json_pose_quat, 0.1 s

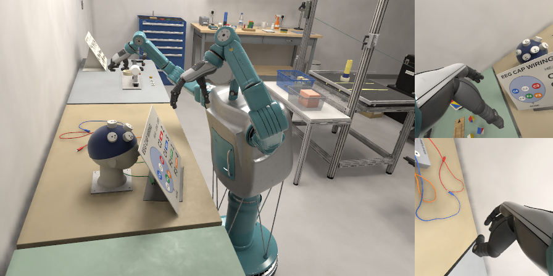R 476 -677 301, 1 -48 -88, 99 12 -5, 16, tips 17 25 106, 17 69 107, 7 43 74. L 428 194 435, 0 0 -100, -100 0 0, 96, tips 15 12 123, 21 -106 124, 4 -106 125. Base. Camera 835 1075 793, -43 -79 -45, -89 44 8
{"right": {"position": [0.476, -0.677, 0.301], "rotation": [0.167, 0.639, 0.728, -0.184], "gripper": 0.016, "thumb": [0.017, 0.025, 0.106], "index": [0.017, 0.069, 0.107], "middle": [0.007, 0.043, 0.074]}, "left": {"position": [0.428, 0.194, 0.435], "rotation": [0.002, 0.707, -0.707, 0.000], "gripper": 0.096, "thumb": [0.015, 0.012, 0.123], "index": [0.021, -0.106, 0.124], "middle": [0.004, -0.106, 0.125]}, "base": [0.000, 0.000, 0.000]}

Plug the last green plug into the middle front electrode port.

{"right": {"position": [0.472, -0.657, 0.289], "rotation": [0.169, 0.575, 0.778, -0.190], "gripper": 0.017, "thumb": [0.017, 0.024, 0.107], "index": [0.016, 0.069, 0.107], "middle": [0.007, 0.043, 0.073]}}
